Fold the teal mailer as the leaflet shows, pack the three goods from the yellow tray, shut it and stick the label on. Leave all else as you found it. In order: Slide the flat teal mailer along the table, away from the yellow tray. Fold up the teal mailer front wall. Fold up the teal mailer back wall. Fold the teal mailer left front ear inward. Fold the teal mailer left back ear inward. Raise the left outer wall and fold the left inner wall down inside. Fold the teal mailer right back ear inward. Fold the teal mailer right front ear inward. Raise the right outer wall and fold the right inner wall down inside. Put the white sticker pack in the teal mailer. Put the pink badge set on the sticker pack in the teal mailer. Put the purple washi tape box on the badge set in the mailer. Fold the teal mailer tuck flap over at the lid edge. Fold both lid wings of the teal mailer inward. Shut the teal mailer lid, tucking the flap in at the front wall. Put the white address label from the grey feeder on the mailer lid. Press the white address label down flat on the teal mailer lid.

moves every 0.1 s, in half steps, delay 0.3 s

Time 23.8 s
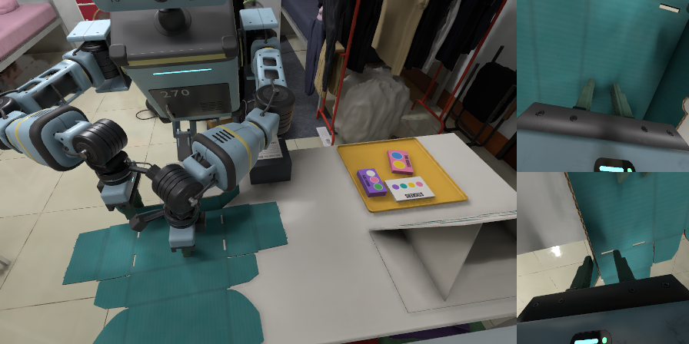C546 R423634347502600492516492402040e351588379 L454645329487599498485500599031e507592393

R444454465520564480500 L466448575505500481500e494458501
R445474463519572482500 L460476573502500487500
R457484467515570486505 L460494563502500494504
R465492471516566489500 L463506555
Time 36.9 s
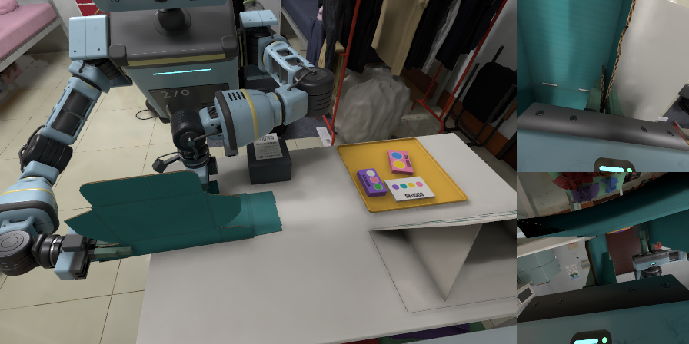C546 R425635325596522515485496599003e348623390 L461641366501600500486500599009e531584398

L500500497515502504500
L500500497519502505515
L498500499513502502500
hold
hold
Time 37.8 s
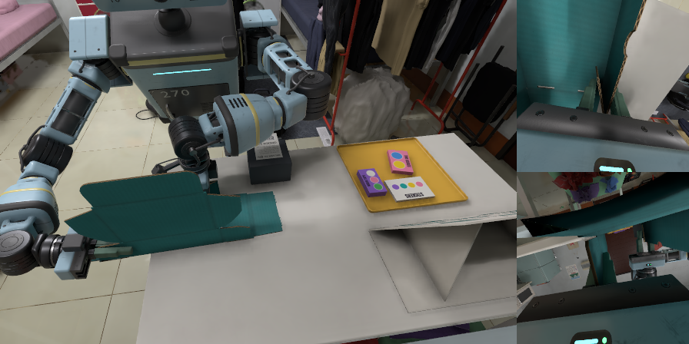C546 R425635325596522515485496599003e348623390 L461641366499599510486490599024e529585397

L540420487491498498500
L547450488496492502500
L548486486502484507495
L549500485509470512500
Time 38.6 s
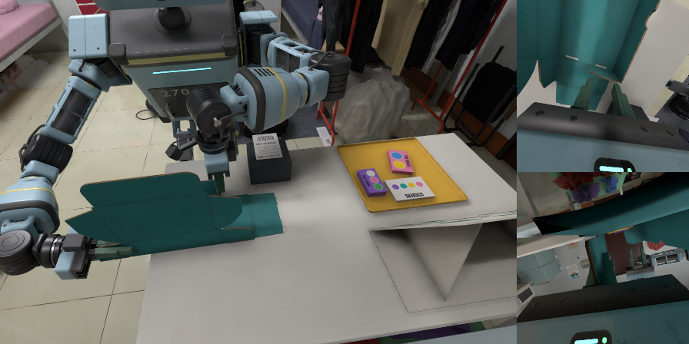C546 R425635325596522515486496599003e348623390 L474625361495600502474496596034e540577403

L548504476526410532481e553526540
L548504473528408536500e553530546
L545506474528412536500e551530549
L538504476524422531500e543522545
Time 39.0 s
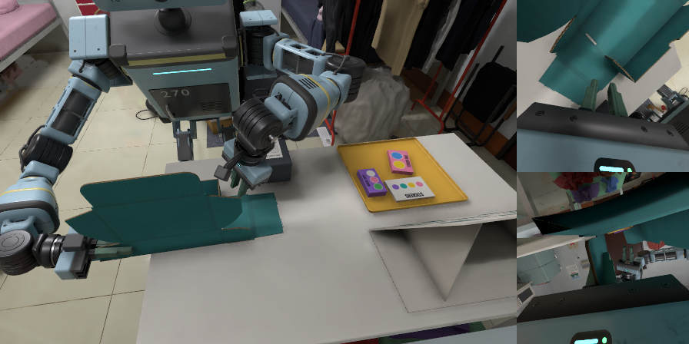C546 R425635325596522515486496599003e348623390 L486626356471595508432474569019e552582410

L530506480519438525500
L518502486512462517500
L510502493506480509500
hold
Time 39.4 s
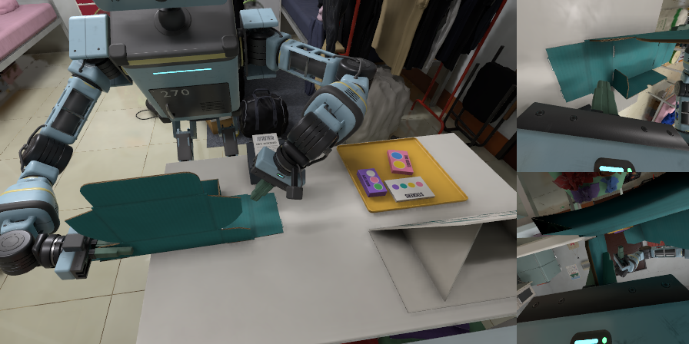C546 R425635325596522515486496599003e348623390 L495627351445583498417445509000e562587420

L501500498500498500500
hold
hold
hold
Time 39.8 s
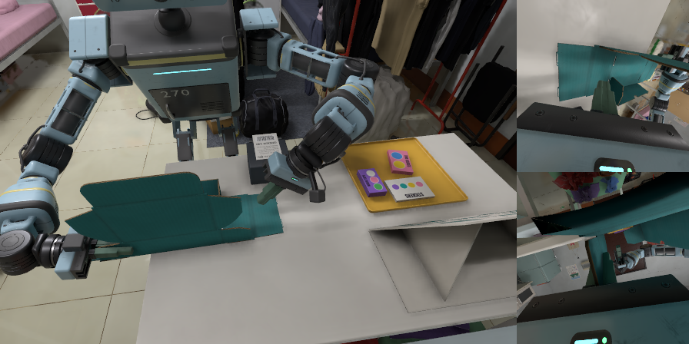C546 R425635325596522515486496599003e348623390 L498627349439579491422438489000e565589423

L503512462498500519500
L508522423496500535500
L509534412495500539500
L504536425495500534500
L484540445493498525500
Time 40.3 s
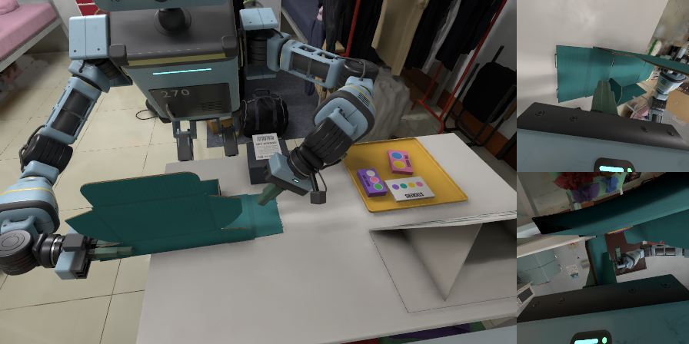C546 R425635325596522515486496599003e348623390 L498627346435575491425434490000e564591422

L442538471493496512500e471526483
L425534496494492501500
L451520525494490498500
L483508542490484497500
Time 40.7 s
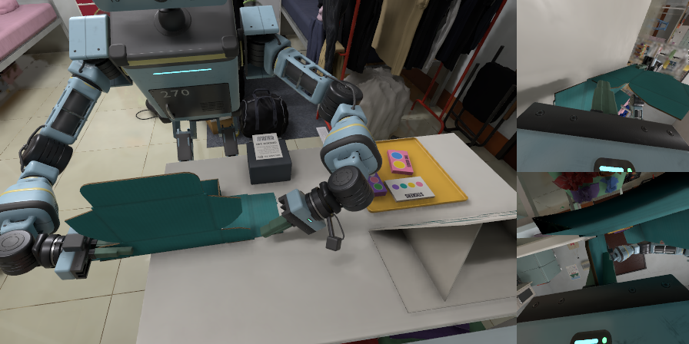C546 R425635325596522515486496599003e347623390 L499635330419557489444418492000e553602413

L491502548486476492500
L484502548482470487500
L475500543484474478500
L466500535489486464500
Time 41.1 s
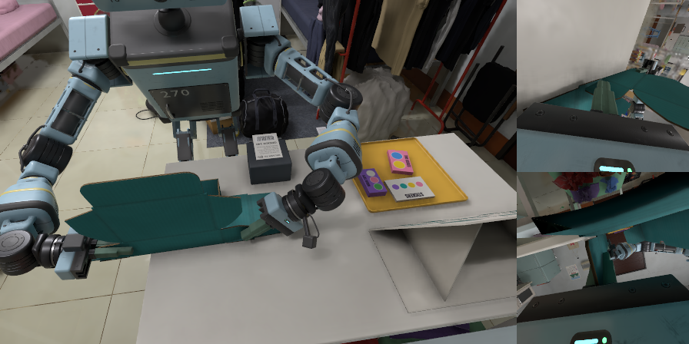C546 R425635325596522515485496599003e348623390 L488640334420556479444417492000e557605418

L459500527493490452500
L455502516498492440500e451426435
L446502502500494424500e410422407
L445500486501496416500e368426392
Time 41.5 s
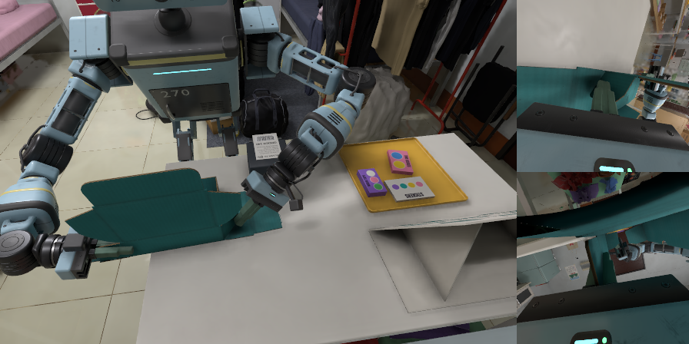C546 R425635325596522516485496599003e348623390 L483640343436565459432428491000e566596425

L451498472501496416500e342434400
L461498468502498434500e360452429
L474498468501498468500e417486464
L485498471e459500484
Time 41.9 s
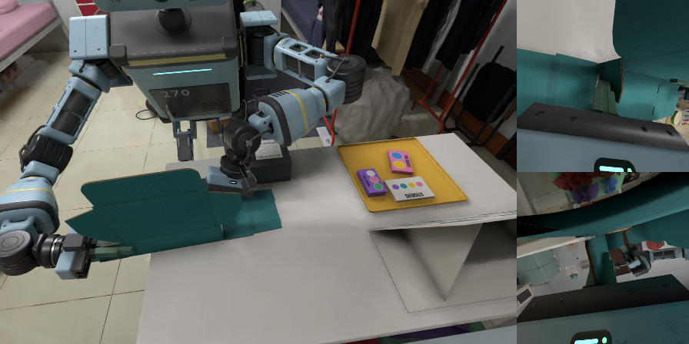C546 R425635325596522516485496599003e348623390 L472640344479587456405471488000e548580408

L490500477
L494500485
L496502495
L506492509
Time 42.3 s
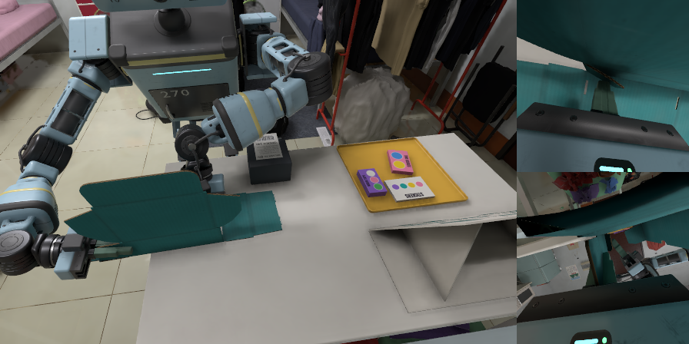C546 R425635325596522515485495599003e348623390 L466640337506590457401500486000e528575398

L517478531
L527458538501500506500
L533440533504500515500
L542438527508502526500
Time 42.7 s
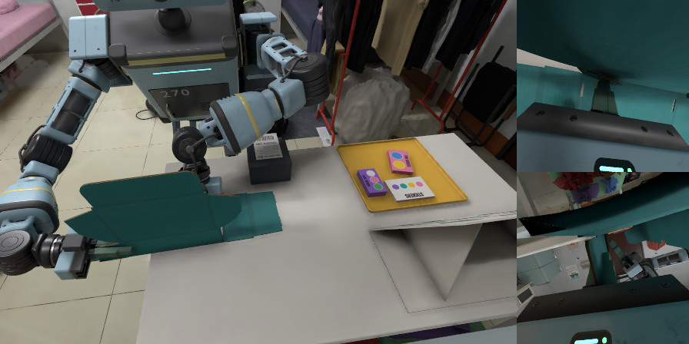C546 R425635325596522515485495599003e348623390 L465639336506590457401500486000e527575397

L549456528514504538500e596506555
L566476532522508544500e603524566
L583492540531512549500e604542579
L593500546535516549500e589552578
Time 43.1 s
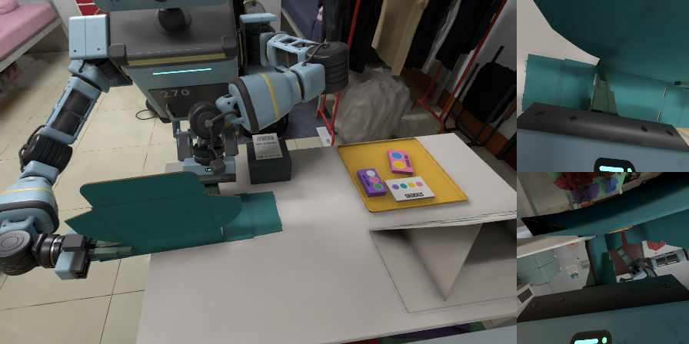C546 R425635325596522515485496599003e348623390 L472628344496591459401490487000e541571404

L596498543535516547500e570544573
L573500533527514533500
L535498517512508517500
hold
